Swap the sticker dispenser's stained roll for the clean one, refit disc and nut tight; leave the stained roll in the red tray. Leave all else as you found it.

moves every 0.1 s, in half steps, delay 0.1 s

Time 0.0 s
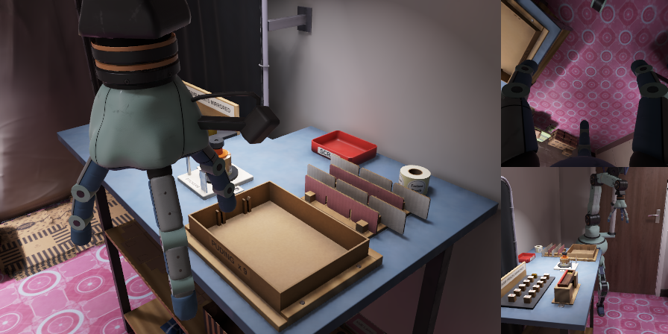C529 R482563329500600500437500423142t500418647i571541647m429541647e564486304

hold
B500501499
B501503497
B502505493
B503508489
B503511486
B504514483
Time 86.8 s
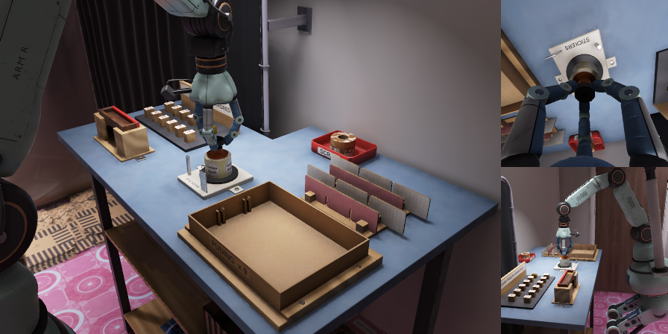C529 R482599461500600500540500592025t500480646i518511646m482510646e445494394

R500500500500610500500
R500498500500608500500
R500498500500610500500
R500498500500610500500
R500498500500610500500
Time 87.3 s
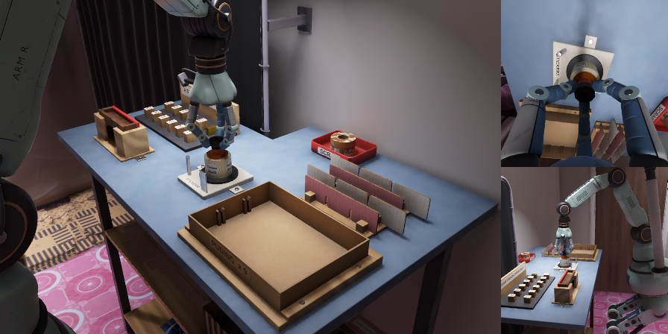C529 R481599461500600500598500522025t500480646i518510646m482510646e445494394

R500500500500608500500
R500498500500612500500
R502498501499610502500
R502498501499612502500
R500498500498610499500
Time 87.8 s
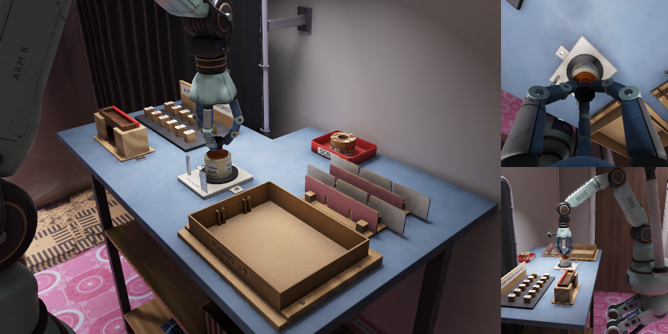C529 R482599461499600500569501427025t500480646i518510646m482510646e445494394

R500498500498612499500
R500500500500610500500
R500498500500598500500t500512495i486492493m515491492
R500498500500554500500t500504498i495497498m505497498
R500498500500500500500t500499500i501501500m499500500
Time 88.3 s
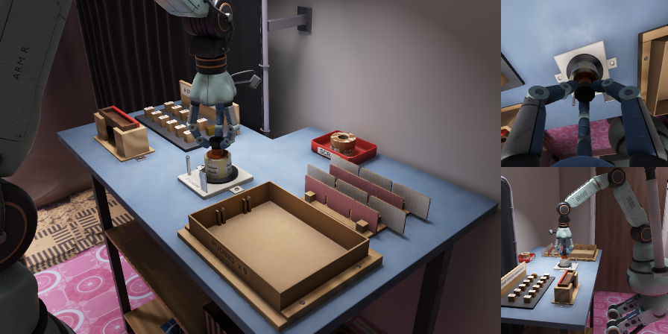C529 R482599461500600500479500402026t500479646i518511646m481510646e445494394

R500498500500446500500t500497500i503502500m497501500
R500500500500410500500t500495500i504502500m496503500
R500500500500394500500t500494500i505502500m496504500
R501500498500390500500t500496500i503501500m497503500
R501500498502392501500
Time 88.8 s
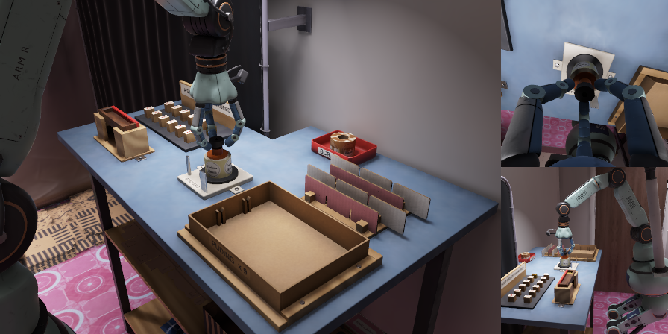C529 R482599461500600500554500416038t500473647i523514646m476513647e445494394

R500500500502392501500
R500500500501394498500
R500500500501392498500
R500500500500392500500
R500500500499392502500
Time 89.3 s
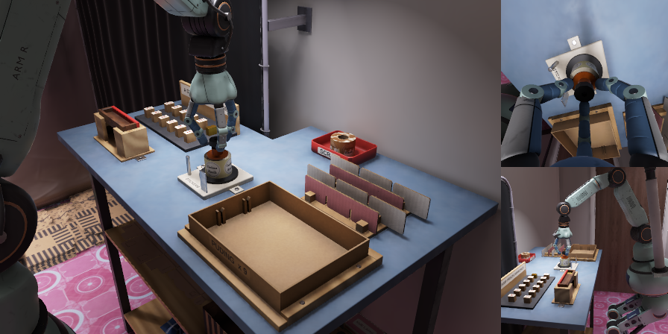C529 R482599461500600500600500503039t500472647i524514646m476514647e445494394

R500500500500394500500
R500500500502390501500
R500500500502390501500
R500500500500392500500
R500500500500392500500
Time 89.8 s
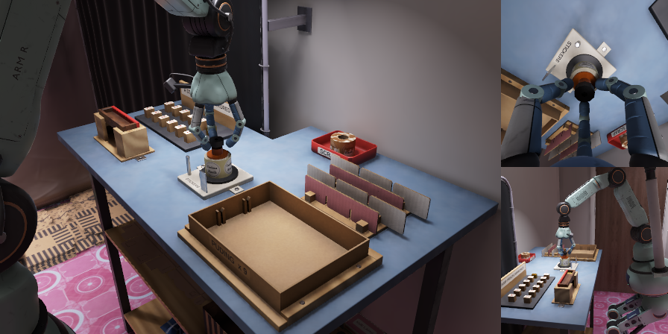C529 R482599461500600500550500587039t500472647i524514646m476514647e445494394

R500500500500390500500
R500500500500394500500
R500500500500392500500
R500500500500392500500
R500500500502392501500
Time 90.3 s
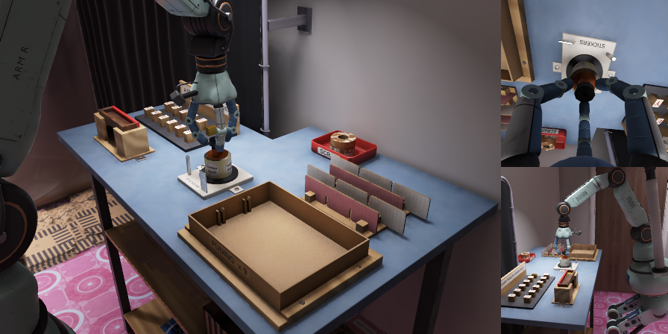C529 R482599461500600500460500592039t500472647i524514646m476514647e445494394

R500500500502392501500
R500500500501392498500
R500500500501392498500
R500500500500392500500
R500500500500392500500
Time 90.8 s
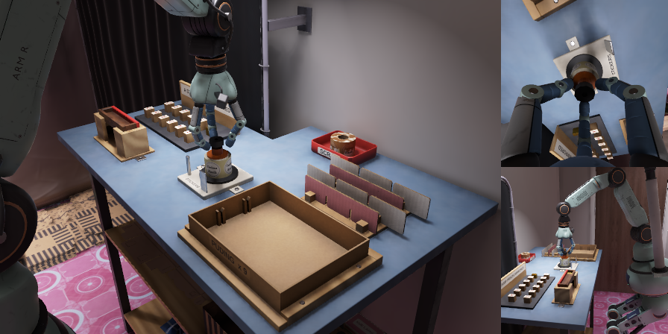C529 R482599461500600500400500504039t500472647i524514646m476514647e445494394

R500500500500390500500t500505500i497498500m505498500
R500500500502392501500
R500500500502400501500t500505500i497498500m504498500
R500500500500436500500t500505500i497498500m504497500
R500500500500476500500i497498501m504497500
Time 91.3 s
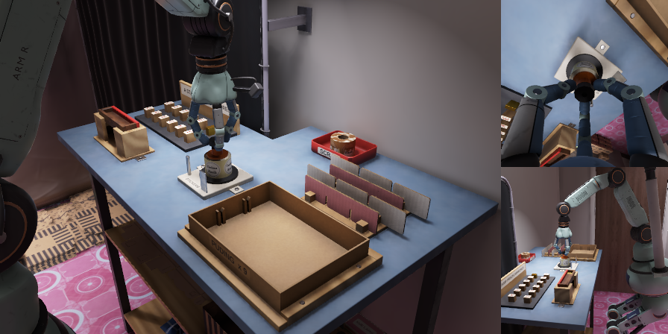C529 R482599461500600500434500425030t500478647i520512646m480512647e445494394

Rt500499500i497498501m501500500
Rt500504499i497498499m505497498
R500502500500508500500t500510495i489494494m513493493
R500502500500548500500t500516493i484491490m519489490
R500500500500588500500t500512494i487493493m515491492
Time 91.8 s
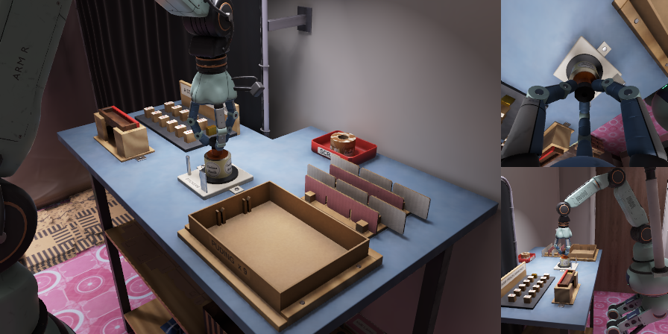C529 R482599461499600500430500428026t500479646i519510646m482511646e445494394

R500500500498606499500t500511495m514491493
R500500500498612499500t500513495i485492493m516490492
R500500500500612500500t500514494i483491491m518488490
R498500499500610500500t500516493i481490490m519487489
R500500500500610500500
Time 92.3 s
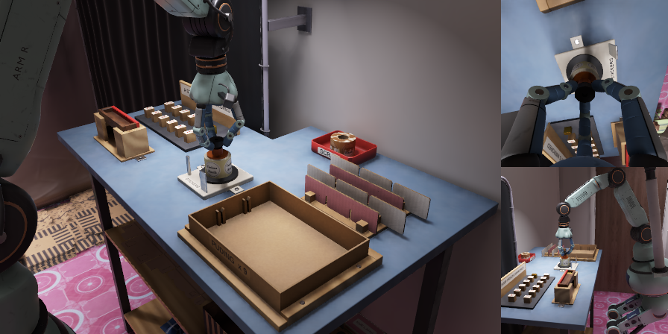C529 R482599461500600500405500530025t500480646i518510646m482511646e445494394

R500500500499612502500
R500498500499612502500
R500500500498610499500
R500500500498608499500
R500500500500610500500
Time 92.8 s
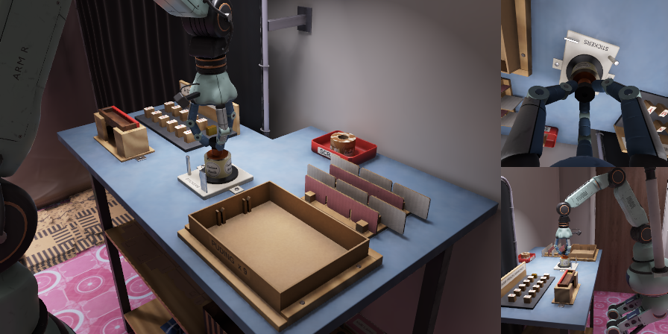C529 R482599461500600500469500595025t500480646i518510646m482511646e445494394

R500500500500610500500
R500500500500610500500
R500500500499608502500
R500500500499612502500
R502500501500612500500
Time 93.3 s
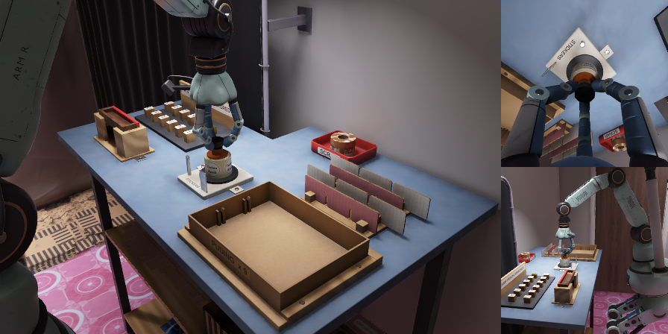C529 R481599461499600500574500568025t500480646i518510646m482511646e445494394

R500498500500610500500
R500498500500612500500
R500500500500610500500
R500500500500608500500
R500500500498612499500
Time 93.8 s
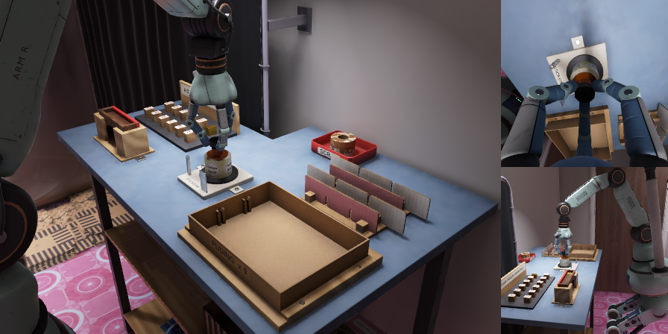C529 R481599461500600500596500471025t500480646i518510646m482511646e445494394

R500500500498610499500
R500500500500608500500
R501500498500612500500
R501500498500612500500
R500500500500610500500
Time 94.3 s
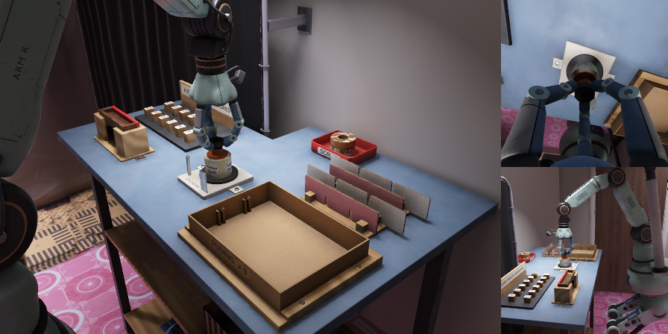C529 R482599461500600500523500403025t500480646i518510646m482510646e445494394

R500500500500602500500t500512495i485493493m514490493
R500500500500554500500t500504498i495497498m505496498
R500498500500500500500t500499500i501500500m499500500
R500500500500446500500t500497500i503501500m498502500
R500500500500408500500t500495500i504502500m496503500
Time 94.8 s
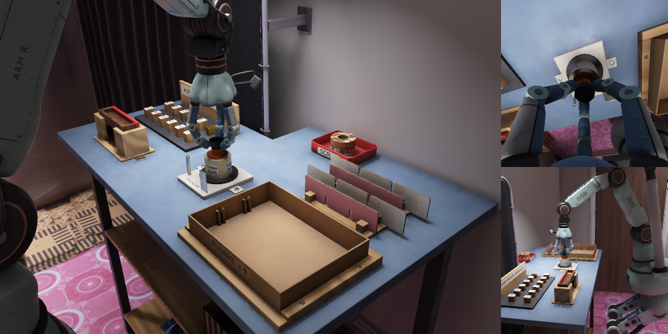C529 R482599461500600501488501401028t500478647i519511646m480511647e445494394

R500500500500394500500t500494500i505503500m496503500
R500500500500390500500t500496500
R500500500500392500500i502501500
R500500500500394500500
R500500500502392501500
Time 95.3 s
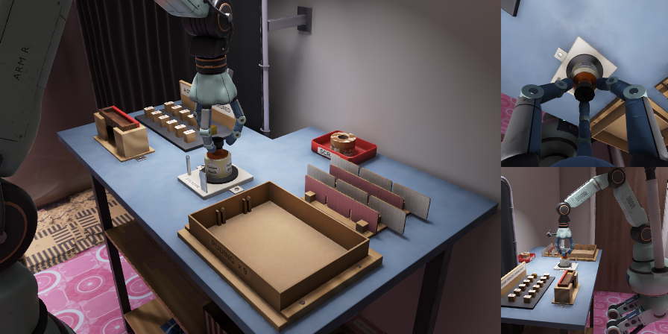C529 R482599461500600500583500444039t500472647i524513646m476514647e445494395

R500500500502392501500
R500500500500390500500
R500500500500392500500
R500500500502390501500
R500500500502392501500
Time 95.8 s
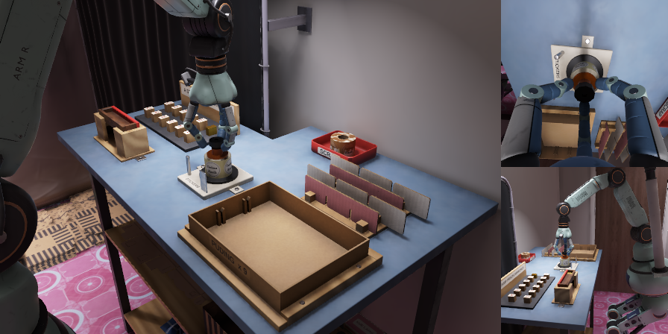C529 R482599461500600500594500533039t500472647i524513646m476514647e445494395

R500500500500394500500
R500500500500390500500
R500500500500392500500
R500500500500394500500
R500500500502394501500
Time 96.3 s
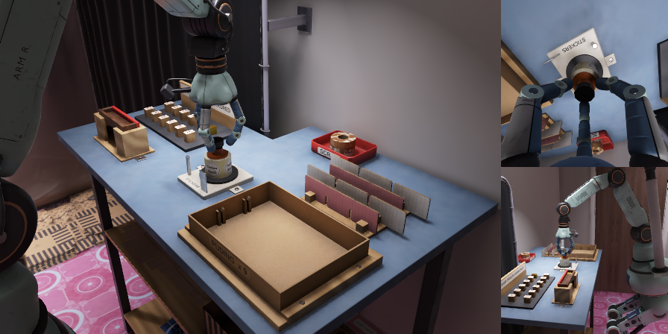C529 R482599461500600500511500599039t500472647i524513646m476514647e445494395

R500500500502392501500
R500500500501390498500
R500500500501390498500
R500500500500390500500
R500500500500394500500
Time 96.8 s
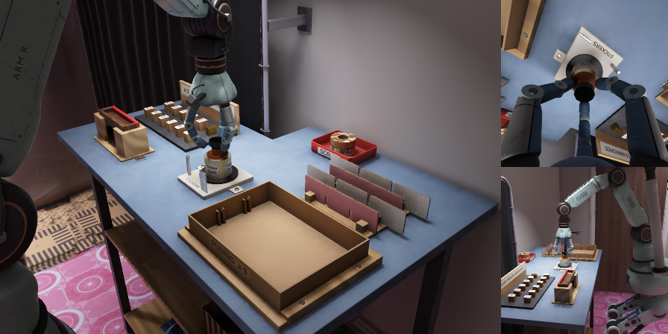C529 R482599461500600500420500560039t500472647i524513646m476514647e445494394

R500500500500394500500
R500500500500394500500
R500500500502392501500
R500500500502392501500t500505500i496498500m505497500
R500500500500392500500
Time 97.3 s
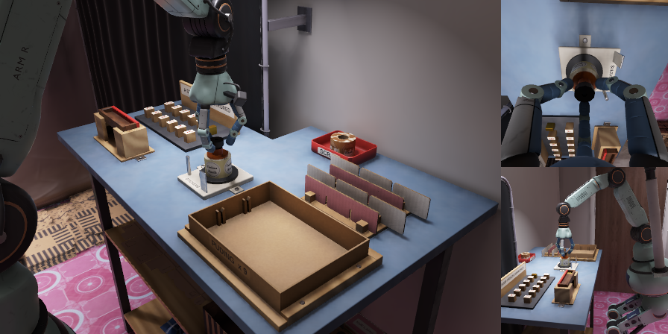C529 R482599461499600500407500463038t500473647i524513646m477513647e445494394

R500500500500400500500t500505500
R500500500500436500500t500505500i496498500m505497500
R500500500500478500500t500501500
Ri496498501m501500500
Rt500506497i494496497m508496496
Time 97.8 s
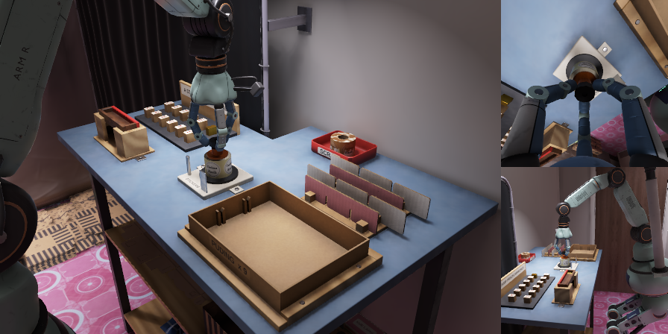C529 R481599461500600500436499424029t500477647i520511647m481511648e445494395

R501500498500510500500t500513495i487492493m515492492
R500500500500548500500t500518492i481489488m522488487
R500500500500588500500i481490489
R500500500500606500500
R500498500500610500500t500517492i479489488m522487487
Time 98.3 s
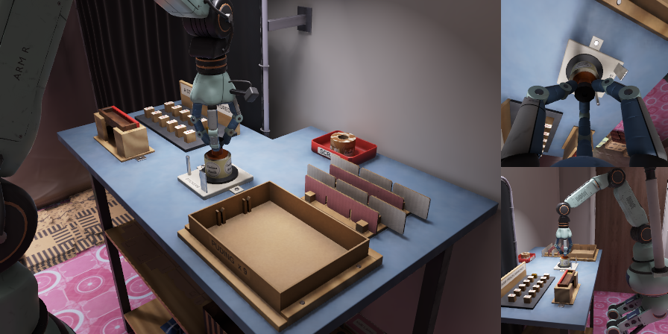C529 R482599461499600500405500470025t500480646i519510646m482510646e445494395

R500498500498608499500t500520490i477487486m524485485
R500498500498610499500t500522488i474486483m527484482
R500498500500610500500t500523488i473485482m528483481
R500498500500610500500
R500498500500608500500
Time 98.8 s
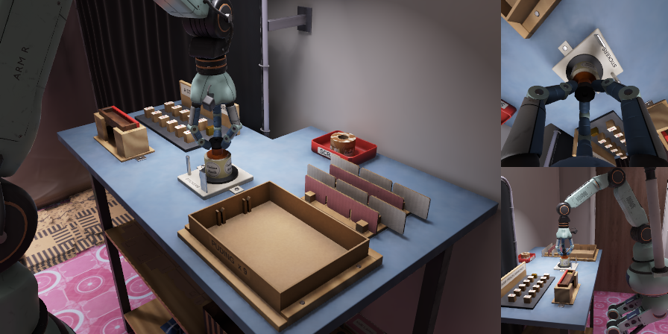C529 R482599461500600500425500567025t500480646i518510646m483510646e445494394

R500498500500610500500
R498498499499608502500
R500498500499608502500
R500498500500610500500
R500498500500610500500
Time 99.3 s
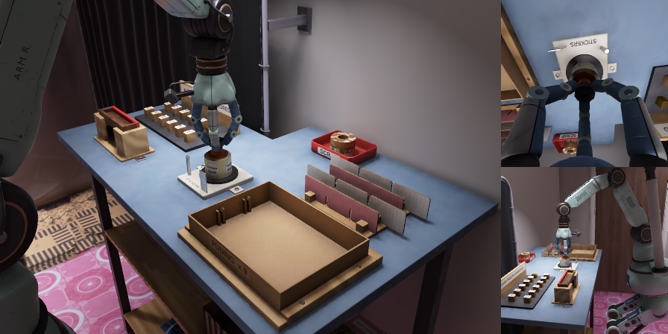C529 R482599461500600500509500600025t500480646i518510646m483510646e445494394

R500498500500612500500
R500498500497610501500
R500498500499612502500
R500498500500610500500
R500498500500608500500
